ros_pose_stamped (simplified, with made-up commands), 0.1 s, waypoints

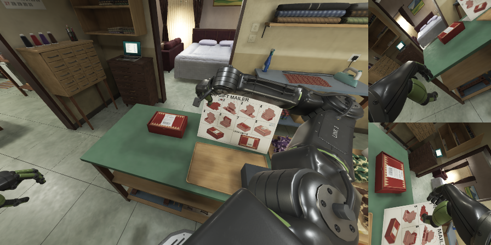R 444 -424 1111, 18 -42 -89, 98 -1 20, 40, tips 15 20 124, 21 74 125, 4 76 125, -12 76 122, -28 78 109. L 515 273 976, 17 -19 -97, -63 74 -25, 40, tips 15 -19 124, 24 -74 125, 6 -75 126, -10 -40 66, -22 -39 59. Base. Head -35 41. Camera 90 -49 1416, 61 -44 -66, -58 -81 0
right_pose: {position: {x: 0.4443, y: -0.4244, z: 1.1105}, orientation: {x: 0.704, y: 0.670, z: -0.085, w: 0.220}}
right_gripper: {position: 0.0396}
right_thumb: {thumb_x: 0.0151, thumb_y: 0.0203, thumb_z: 0.1241}
right_index: {index_x: 0.0206, index_y: 0.0741, index_z: 0.1252}
right_middle: {middle_x: 0.0039, middle_y: 0.0757, middle_z: 0.1249}
right_ring: {ring_x: -0.0124, ring_y: 0.0758, ring_z: 0.1220}
right_little: {little_x: -0.0275, little_y: 0.0779, little_z: 0.1094}
left_pose: {position: {x: 0.5151, y: 0.2732, z: 0.9760}, orientation: {x: -0.344, y: 0.931, z: -0.118, w: 0.047}}
left_gripper: {position: 0.0404}
left_thumb: {thumb_x: 0.0151, thumb_y: -0.0189, thumb_z: 0.1241}
left_index: {index_x: 0.0235, index_y: -0.0740, index_z: 0.1252}
left_middle: {middle_x: 0.0064, middle_y: -0.0745, middle_z: 0.1256}
left_ring: {ring_x: -0.0098, ring_y: -0.0400, ring_z: 0.0658}
left_little: {little_x: -0.0217, little_y: -0.0387, little_z: 0.0594}
base: {forward: 0.0000, left: 0.0000, turn_left: 0.000}
head: {pan: -0.619, tilt: 0.721}

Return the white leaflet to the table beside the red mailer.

right_pose: {position: {x: 0.4165, y: -0.5151, z: 1.1405}, orientation: {x: 0.827, y: 0.547, z: -0.041, w: 0.124}}
right_gripper: {position: 0.0421}
right_thumb: {thumb_x: 0.0151, thumb_y: 0.0187, thumb_z: 0.1240}
right_index: {index_x: 0.0206, index_y: 0.0758, index_z: 0.1251}
right_middle: {middle_x: 0.0039, middle_y: 0.0756, middle_z: 0.1259}
right_ring: {ring_x: -0.0125, ring_y: 0.0756, ring_z: 0.1220}
right_little: {little_x: -0.0275, little_y: 0.0783, little_z: 0.1095}
left_pose: {position: {x: 0.5151, y: 0.2732, z: 0.9740}, orientation: {x: -0.343, y: 0.931, z: -0.118, w: 0.046}}
left_gripper: {position: 0.0413}
left_thumb: {thumb_x: 0.0152, thumb_y: -0.0188, thumb_z: 0.1237}
left_index: {index_x: 0.0235, index_y: -0.0741, index_z: 0.1252}
left_middle: {middle_x: 0.0059, middle_y: -0.0745, middle_z: 0.1259}
left_ring: {ring_x: -0.0098, ring_y: -0.0406, ring_z: 0.0650}
left_little: {little_x: -0.0214, little_y: -0.0388, little_z: 0.0589}
base: {forward: 0.0001, left: -0.0002, turn_left: 0.000}
head: {pan: -0.608, tilt: 0.723}
